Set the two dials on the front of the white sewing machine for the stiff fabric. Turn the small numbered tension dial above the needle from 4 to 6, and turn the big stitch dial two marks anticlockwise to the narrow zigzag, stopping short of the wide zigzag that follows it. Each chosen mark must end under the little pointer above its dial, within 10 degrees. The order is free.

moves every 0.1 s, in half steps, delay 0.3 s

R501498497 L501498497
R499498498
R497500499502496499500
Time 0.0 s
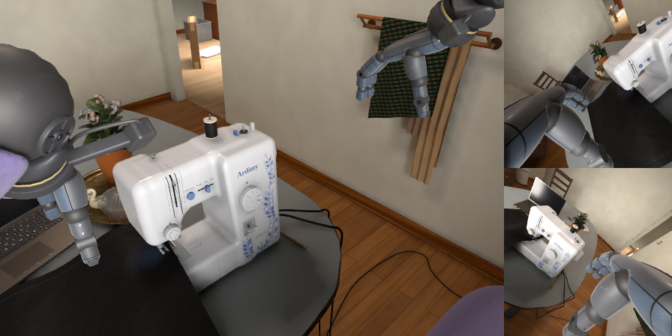C533 R551557384500600501436499577083t517489604i526592607m507592607e630556364 L448565323500600501565500424083t517511604i526408607m507408607e433553241

R493506503506492498500
R488512507509488494500
R480518510512484493500
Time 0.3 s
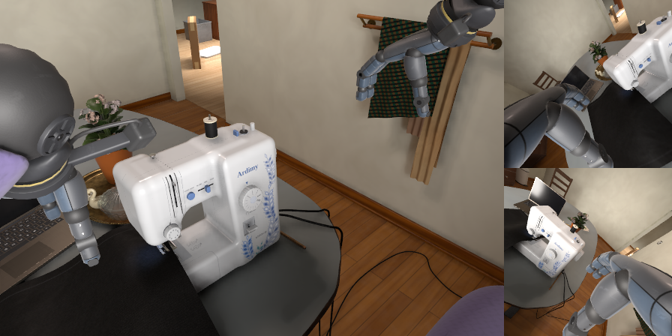C533 R551557384500600501436499577083t517489604i526592607m507592607e630556364 L448565323500600500565500424083t517511604i526408607m507408607e433553241

R475524512514478492500e483516516
R472532516518474491500e481522518
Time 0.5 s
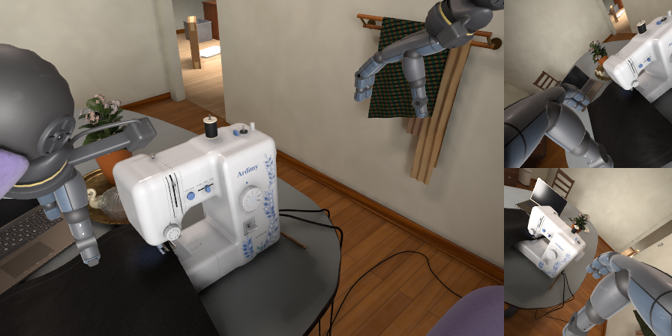C533 R550558384500600502434498575083t517489604i526592607m507592607e630556365 L448565323500600500565500424083t517511604i526408607m507408607e433553241

R469538519522470489500e480526519
R465542520525464488500e479524517
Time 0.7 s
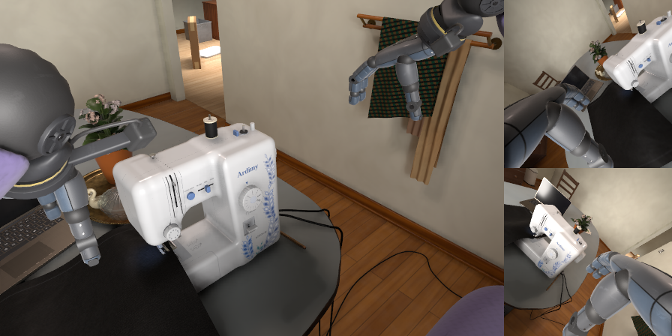C533 R548560386503600507429497571083t517489604i526592607m507592607e629556365 L448565323500600500565500424083t517511604i526408607m507408607e433553241

R461546520526460485500e480530519
R458550519529458486500e480534519
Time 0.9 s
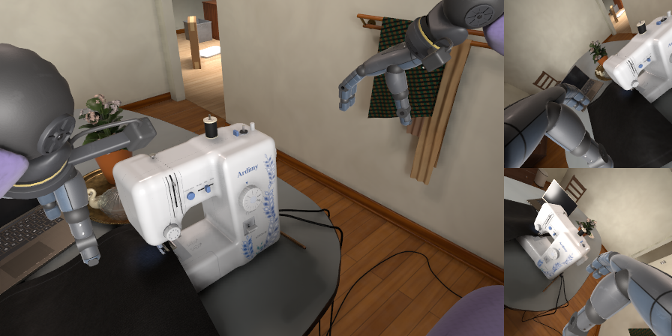C533 R545564388505599513423496563083t517489604i526592607m507592607e627559367 L449565323500600500565500424083t517511604i526408607m507408607e433552241

R456554520531456486500e478538520
R455558518535452484500e480540519
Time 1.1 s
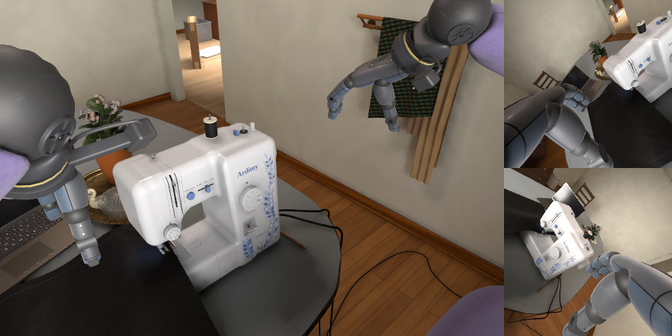C533 R541569391507597523415494552083t517489604i526592607m507592607e625562369 L448565323500600500565500424083t517511604i526408607m507408607e433553241

R454560514537450485500e478544515
R454560510539450484500e483550516
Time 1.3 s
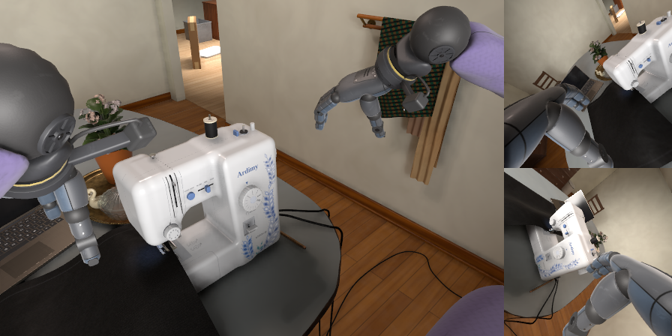C533 R537574393508594534408494538083t517489604i526592607m507592607e623565371 L449565323500600501565500424083t517511604i526408607m507408607e433552241

R457558504540450486500e479550513
R457558500540450486500e483556511
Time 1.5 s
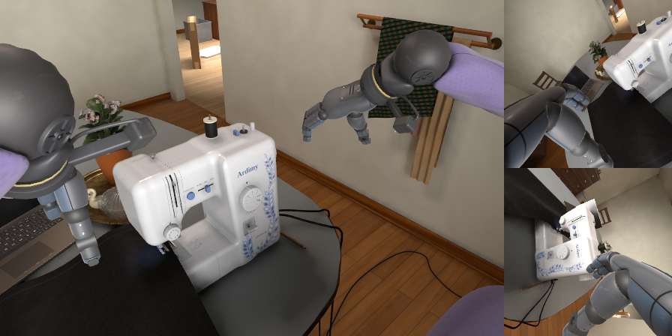C533 R532581396507588547402496520083t517489604i526592607m507592607e621569373 L448565323500600501565500424083t517511604i526408607m507408607e433553241

R457554495542450487500e486552508
R460554490543452489500e487552505
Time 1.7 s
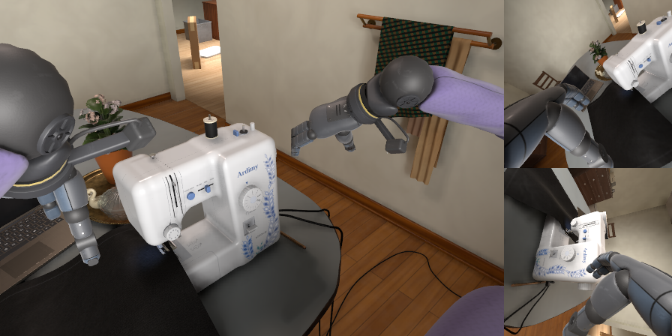C533 R526587398501580560400500502083t517489604i526592607m507592607e619574374 L448565323500600501565500424083t517511604i526408607m507408607e433553241

R463550487542454492500e494554502
R466546484543456494500e494554500
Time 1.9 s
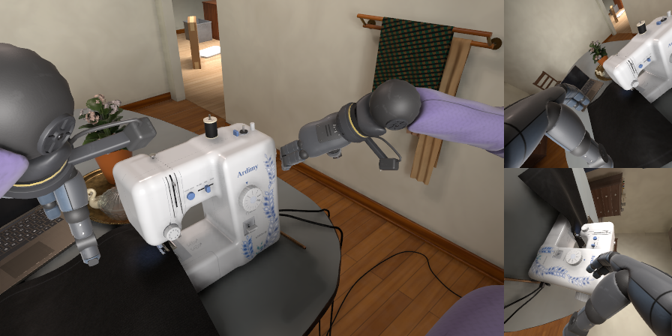C533 R521593398493570571402506484083t517489604i526592607m507592607e618580375 L449565323500600501565500424083t517511604i526408607m507408607e433552241

R469540482541458495500e495550498
R474536478539462495500e496548495
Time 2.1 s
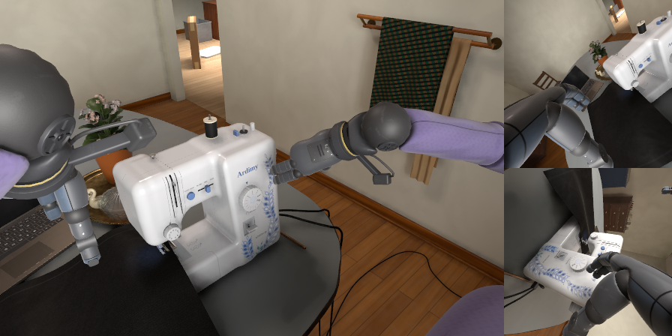C533 R517599398482559579406514468083t517489604i526592607m507592607e617585376 L448565323500600500565500424083t517511604i526408607m507408607e433552241

R480530476536468499500e500544494
R481526475534470499500e500540494
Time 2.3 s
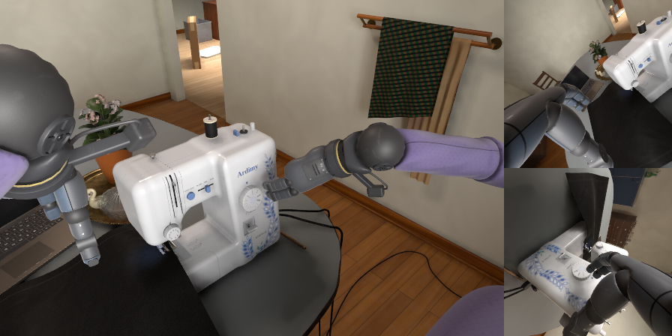C533 R512604396470547583413522456083t517489604i526592607m507592607e617591376 L448565323500600500565500424083t517511604i526408607m507408607e433553241

R484522476530474499500e500536494
R487518477526478500500e500532494
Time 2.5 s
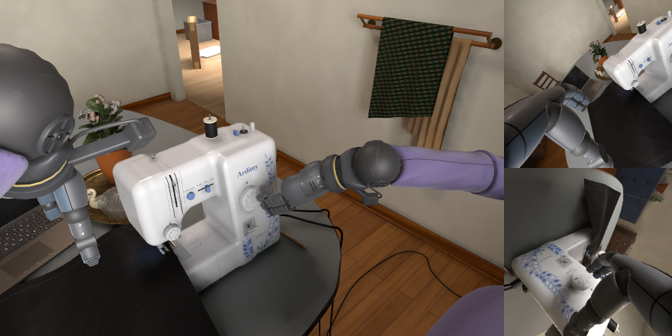C533 R509608394459535584420531448083t517489604i526592607m507592607e616596375 L448565323500600501565500424083t517511604i526408607m507408607e433552241

R492512480522482500500e500526494
R493510483517486500500e500520494
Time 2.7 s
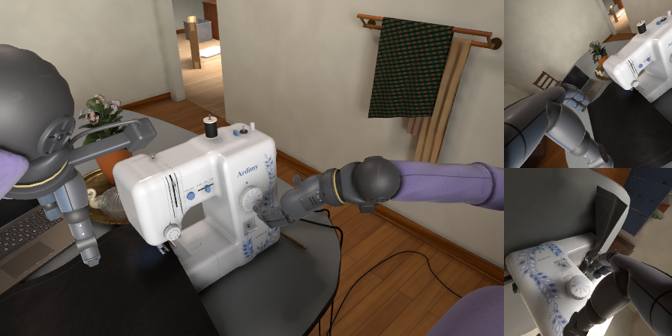C533 R507611392449524583427538444083t517489604i526592607m507592607e617600375 L448565323500600500565500424083t517511604i526408607m507408607e433553241

R495506487513490501500e499514496
R498504490509494501500e499510498
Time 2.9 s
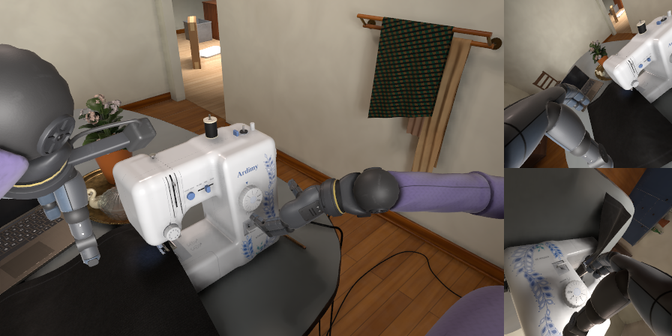C533 R505613389442516580431544442083t517489604i526592607m507592607e617604374 L448565323500600500565500424083t517511604i526408607m507408607e433553241

hold
hold
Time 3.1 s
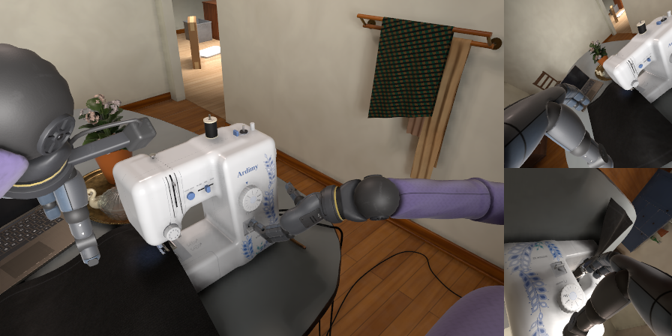C533 R504614388438511578435548441083t517489604i526592607m507592607e617606373 L448565323500600500565500424083t517511604i526408607m507408607e433552241

R501496497500500500500
hold
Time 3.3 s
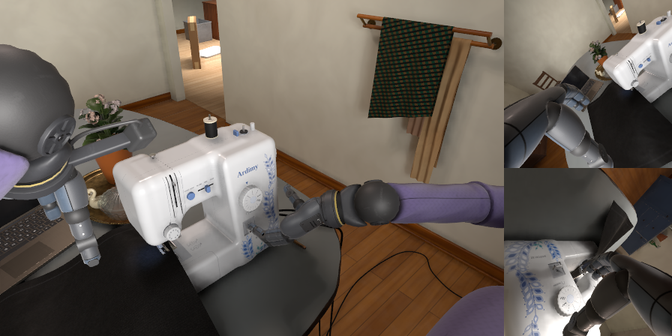C533 R504615387436508577436550441083t517489604i526592607m507592607e618607373 L448565323500600500565500424083t517511604i526408607m507408607e433553241

hold
hold
hold
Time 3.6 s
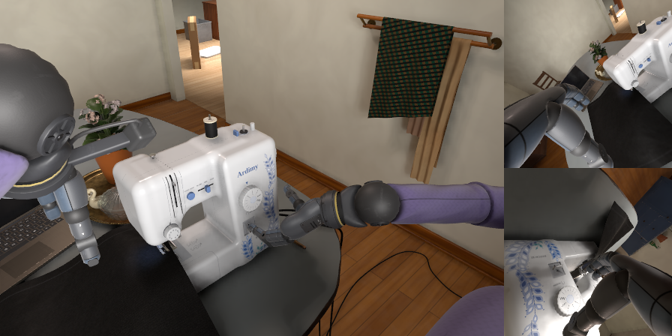C533 R504615386436508576436550441083t517489604i526592607m507592607e618607373 L448565323500600500565500424083t517511604i526408607m507408607e433553241

R501494497
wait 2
Rt500501500i500499500m500499500
R492498507t500504501i500495500m500495500
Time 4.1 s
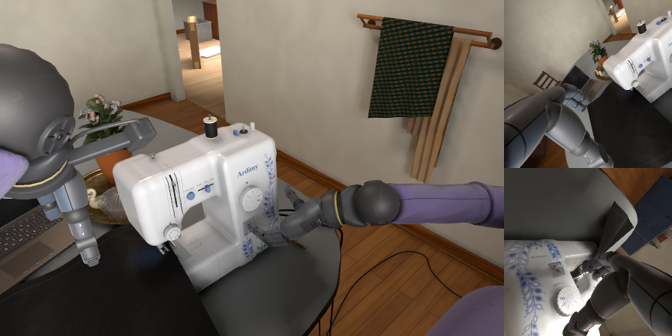C533 R504615386436508576436550441083t517489604i526592607m507592607e618607373 L448565323500600500565500424083t517511604i526408607m507408607e433553241

R483500517
R474500526t500508501i500495500m500495500
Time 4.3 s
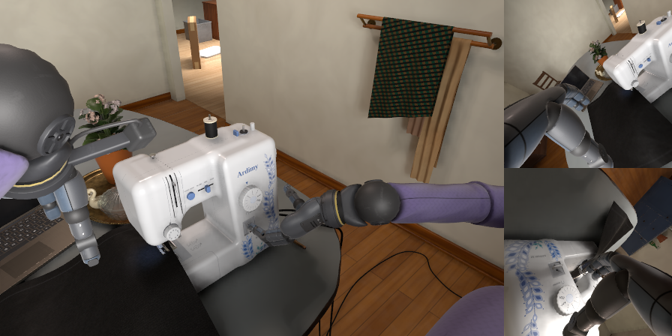C533 R504614386436508576436550441083t517489604i526592607m507592607e618607373 L448565323500600500565500424083t517511604i526408607m507408607e433553241

R469500531500498500500i500495500m500495500
R472500528i500495500m500495500
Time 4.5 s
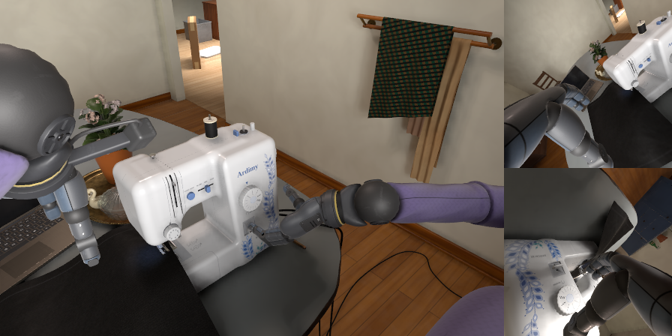C533 R503614387436508576436550441083t517491605i526591607m507591607e617607373 L449565323500600500565500424083t517511604i526408607m507408607e433553241

R479500523t500510501i500493500
R486500514t500501500i500498500
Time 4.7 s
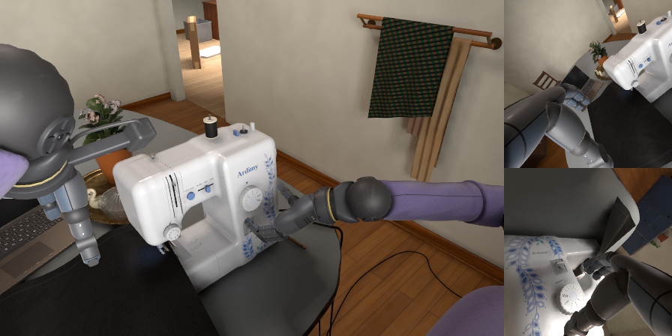C533 R500615390436508577436550442078t517494605i526587607m507587607e615607374 L448565323500600500565500424083t517511604i526408607m507408607e433553241

R493498509t500499500
R496496506
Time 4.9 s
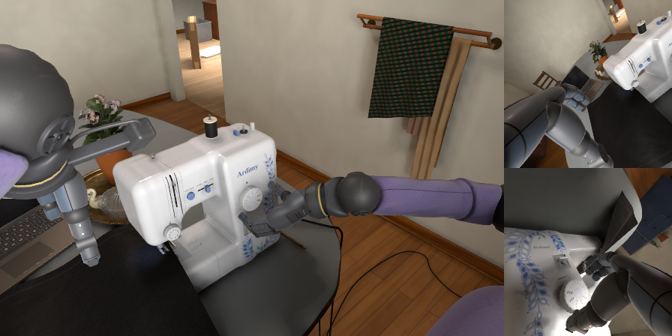C533 R497615394435508576436550441071t517498606i526584607m507584607e612607374 L448565323500600500565500424083t517511604i526408607m507408607e433553241

hold
hold
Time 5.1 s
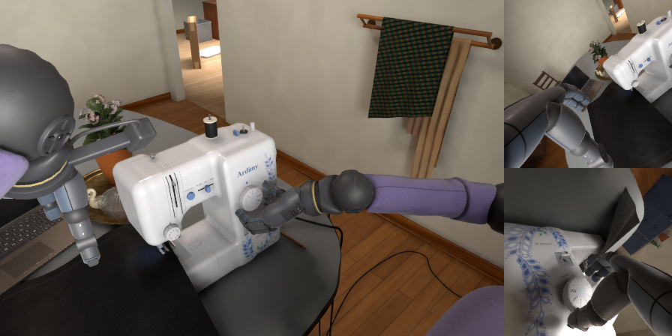C533 R495615396435508576437550441064t517502606i526582607m507582607e610607375 L448565323500600500565500424083t517511604i526408607m507408607e433553241

Rt500505500i500494500m500494500
Rt500511500i500488500m500488500
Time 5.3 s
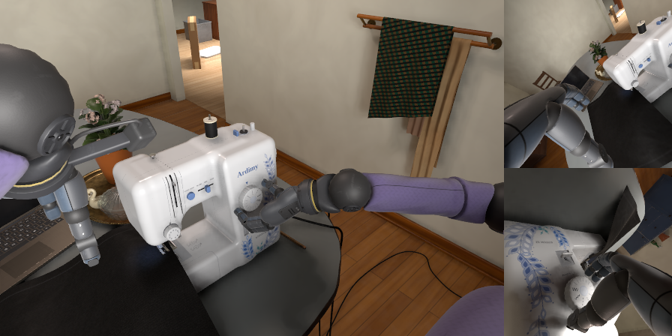C533 R495615396435508576437550441067t517500606i526582607m507582607e610607375 L448565323500600500565500424083t517511604i526408607m507408607e433553241

Ri500488500m500488500
Rt500510500i500494500m500494500
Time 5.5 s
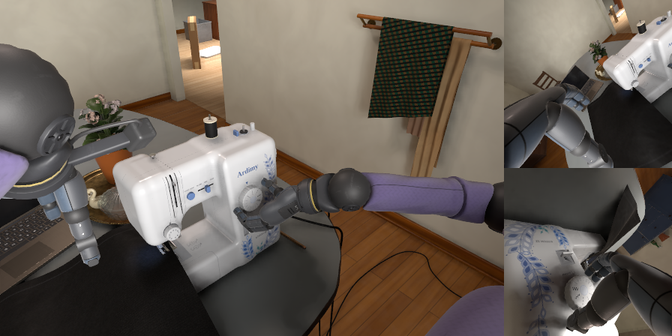C533 R495615397435508576437550441067t517499606i526582607m507582607e609607375 L448565323500600500565500424083t517511604i526408607m507408607e433553241

Rt500505500i500496499m500499499
R502496499t501520498i500486497m500494499
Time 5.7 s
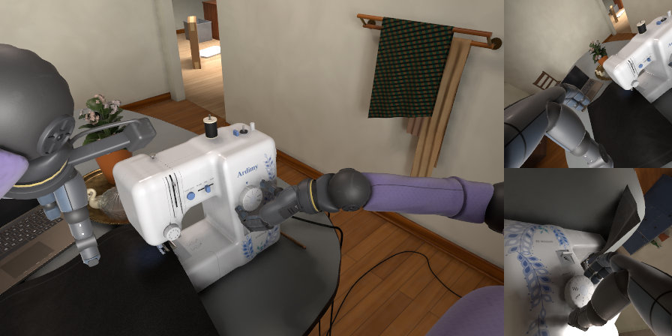C533 R495615396435508576437550441054t517505606i526575607m507575607e609607375 L448565323500600500565500424083t517511604i526408607m507408607e433553241

Rt503535492i500475493m500488498
Rt503536491i500473493m500487498
R501496497501500497500t504539487i500469490m500482496
R501496497507500491500m500481496
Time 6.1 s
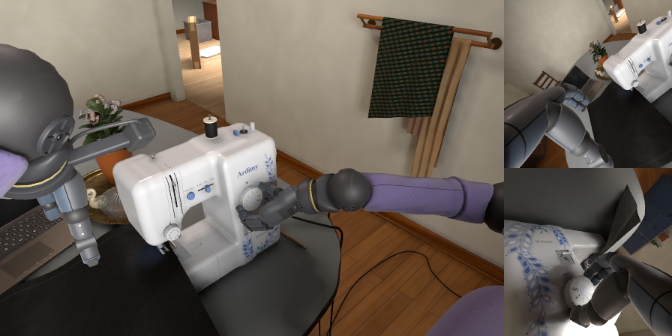C533 R495615396435508576436550441049t517509606i526573606m507573606e609607375 L448565323500600500565500424083t517511604i526408607m507408607e433553241

R501496497514498481500i500469490
R501496497525496471500t505538489i500470491m500482497
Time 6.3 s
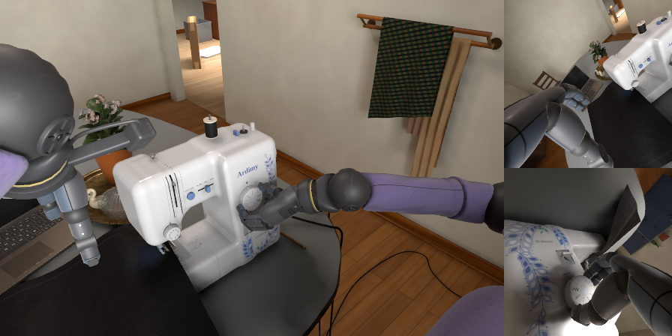C533 R495615397435508576436550441047t516510606i526573606m507573606e609607375 L448565323500600500565500424083t517511604i526408607m507408607e433553241

R501496497533496463500t505534491i500473492m500484497
R501496497536496460500t505528494i500477495m500486498
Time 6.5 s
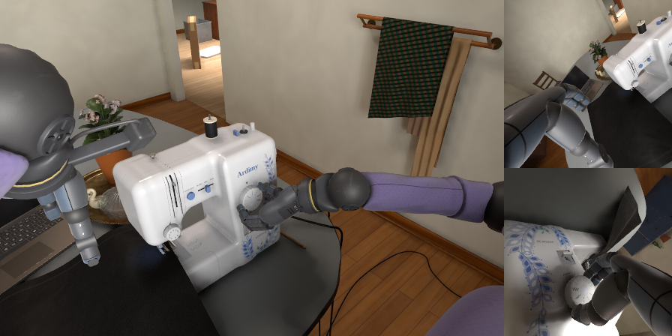C533 R495615397436508576438553442046t516511606i526573606m507572606e609606375 L448565323500600500565500424083t517511604i526408607m507408607e433553241

R502494499535496458500t505522496i500482496m500489498
R502494499533496459500t505514498i500487498m500492499
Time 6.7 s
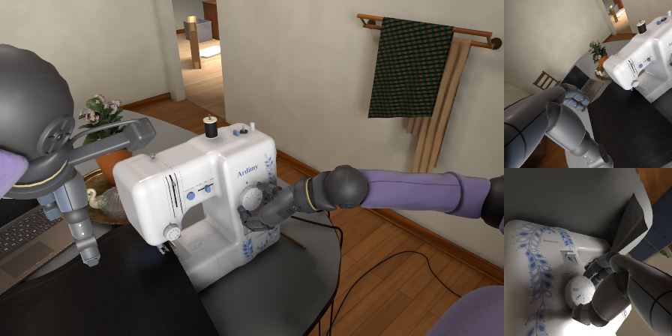C533 R495616397435508576445563446046t515511606i526572606m507572606e607604376 L448565323500600500565500424083t517511604i526408607m507408607e433553241

R504494499533496459500t504509500i500490499m500494500
R504494499535496458500t504512499i500488498m500492499
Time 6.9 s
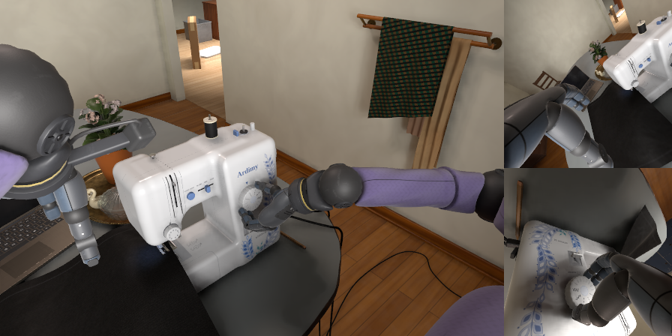C533 R494616396435508576456577454047t515510606i526572606m507572606e604601377 L448565323500600500565500424083t517511604i526408607m507408607e433553241

R504494500536496460500t505522497i500481496m500488498
R504494500534496461500t504534491i500472492m500483497
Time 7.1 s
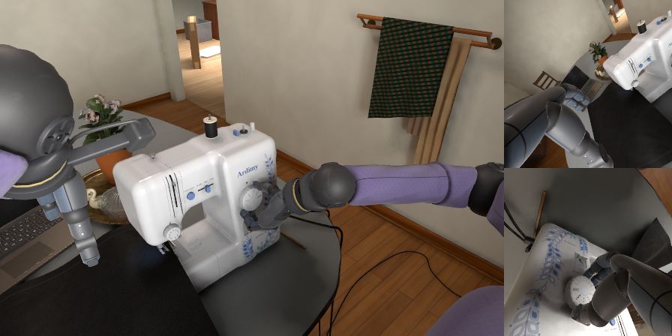C533 R494616396435508576469588464047t515510605i526573607m507573607e600598377 L448565323500600500565500424083t517511604i526408607m507408607e433553241

R504494500533496459500t505539488i500468490m500481496
R504492500535496458500
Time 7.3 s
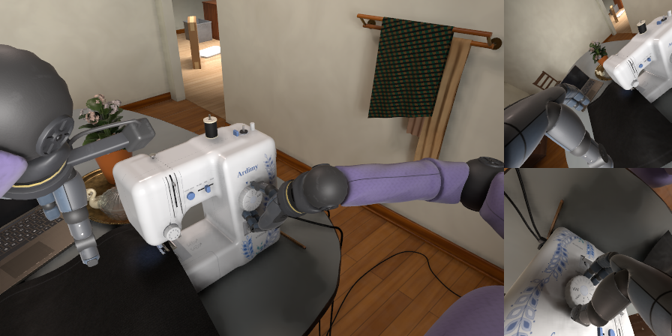C533 R494616396435509576484596476048t517510606i526573607m507573607e595595378 L448565323500600500565500424083t517511604i526408607m507408607e433552241

R504492500534496461500t508538488i500468489m500481496
R504492500528498467500t509537488i500470490
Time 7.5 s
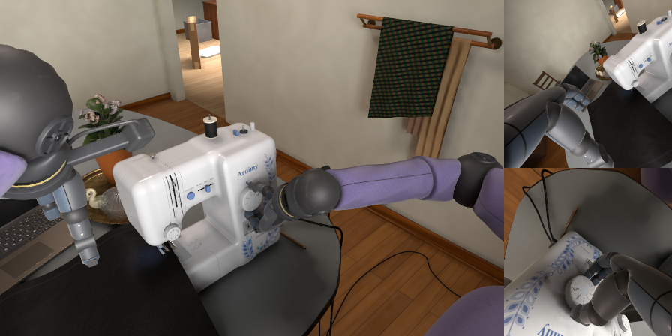C533 R494616396435508576499599488047t516511606i526573607m507573607e592593378 L448565323500600500565500424083t517511604i526408607m507408607e433552241

R504492500521498477500t509533491i500472492m500483497
R504492500513500489500t509528494i500476494m500485497
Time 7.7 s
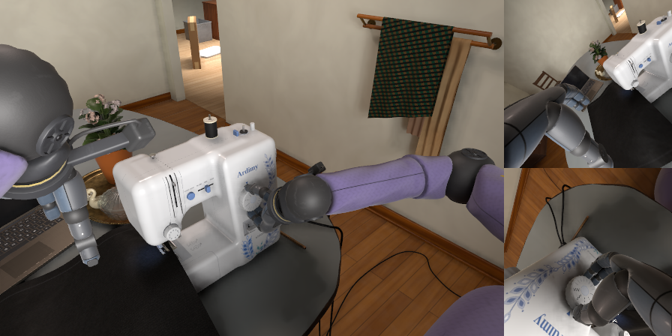C533 R494616396435509576515599501046t514511606i526573607m507573607e587591378 L448565323500600500565500424083t517511604i526408607m507408607e433552241

Rt508523496i500479496m500487498
Rt508519497i500482496m500488498
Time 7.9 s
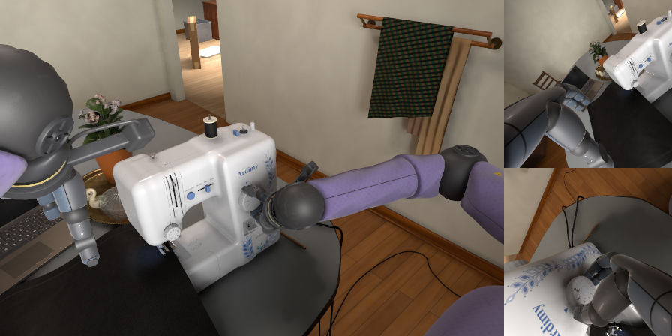C533 R494616396435509576527596512046t513512605i526573607m507573607e584589377 L448565323500600500565500424083t517511604i526408607m507408607e433552241

Rt508516497i500484497m499489498
R504496499500500500500t508516498
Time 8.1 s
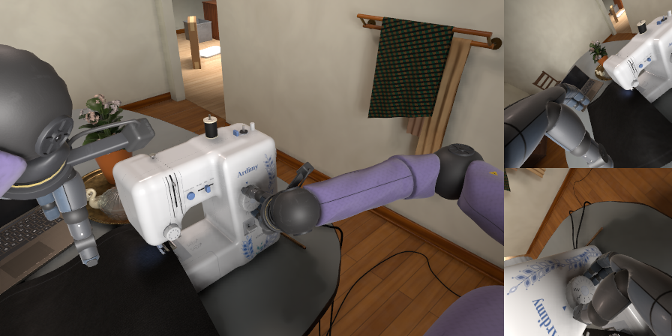C533 R494616396435509576532593517046t514511606i526573607m507573607e582588377 L448565323500600501565500424083t517511604i526408607m507408607e433552241

Rm499489498
R504496499t507517498
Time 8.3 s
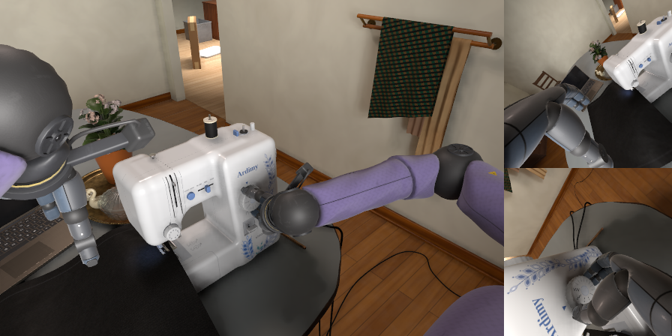C533 R494616396435509576533593517047t515511606i526573607m507573607e582588377 L448565323500600501565500424083t517511604i526408607m507408607e433552241

hold
R502496499500500500500
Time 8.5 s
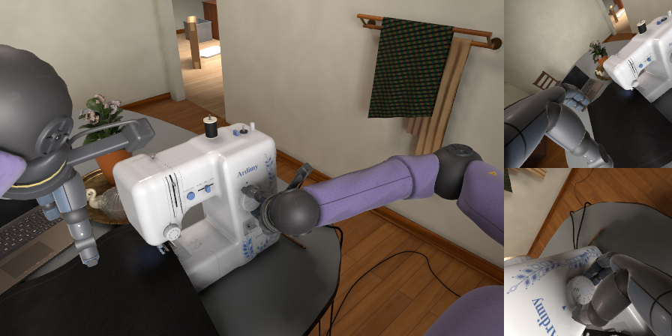C533 R494616396435509576533593517048t516510605i526573607m507573607e582588377 L448565323500600501565500424083t517511604i526408607m507408607e433552241

hold
R504496499
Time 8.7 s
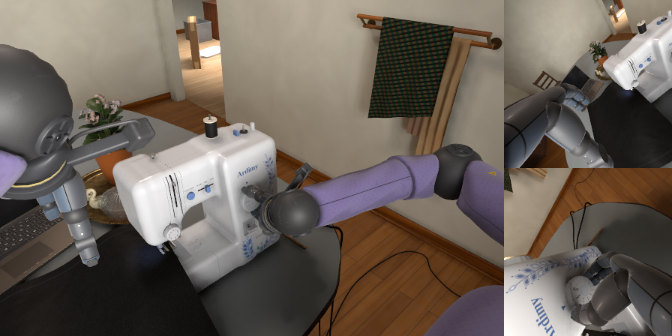C533 R494616396435509576533593517048t517510606i526573607m507573607e582588377 L448565323500600501565500424083t517511604i526408607m507408607e433552241

hold
Rt505517498i499485498m499491499
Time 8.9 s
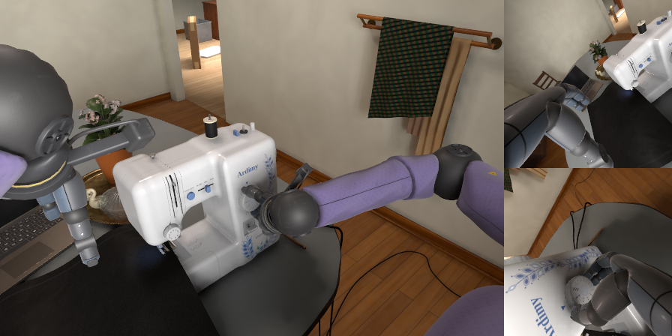C533 R494617396435509575534593517048t517509606i526573607m507573607e582588377 L448565323500600501565500424083t517511604i526408607m507408607e433552241

Rt502508499i500493499m500496499
Rt500499500i500501500m500501500
Rt500498500i500503500m500503500
Rt500496500i500504500m500504500
Rt500492500i500507500m500506500
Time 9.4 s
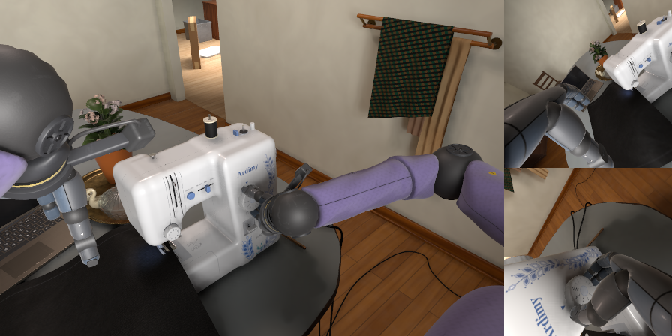C533 R494617396435509575534592518049t517509606i526573607m507573607e582588377 L448565323500600500565500424083t517511604i526408607m507408607e433553241

Rm500504500
Rt500496500i500502500m500502500
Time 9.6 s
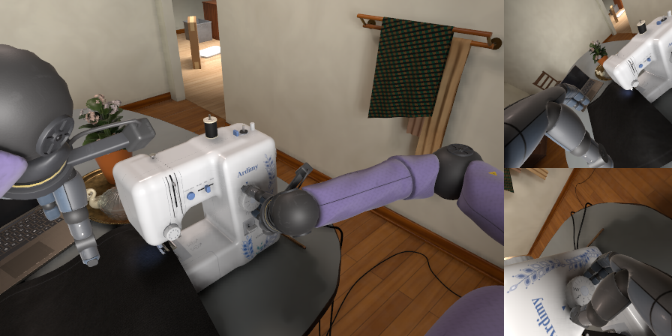C533 R494616396435509576534593518052t517507606i526575607m507575607e582588377 L448565323500600501565500424083t517511604i526408607m507408607e433552241

hold
R504496494
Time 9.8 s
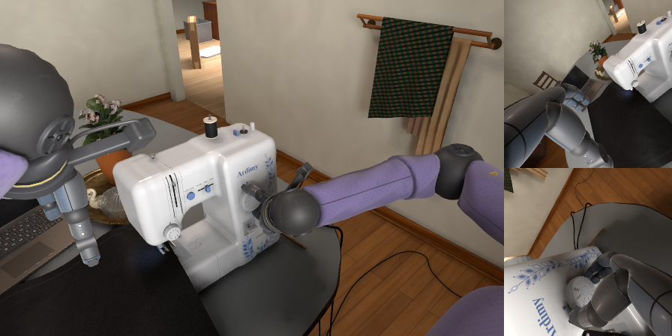C533 R494616396435509576533593517060t517503606i526579607m507579607e582588377 L448565323500600501565500424083t517511604i526408607m507408607e433553241

R512490491499500503500
R518488480494502511500
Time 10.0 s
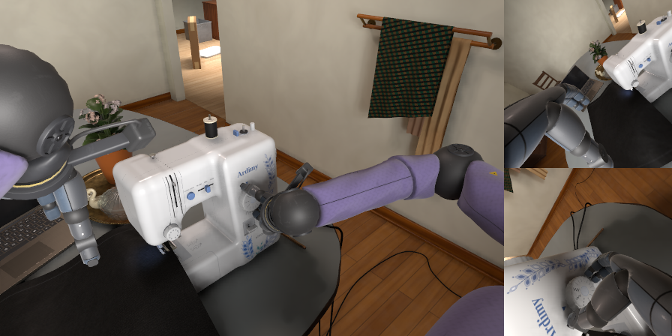C533 R494616396435509576533593517064t517501606i526580607m507580607e582588377 L448565323500600500565500424083t517511604i526408607m507408607e433553241

R519492467487502520500t500501500i500499500m500499500
R509500451478502532500t500511500i500489500m500489500
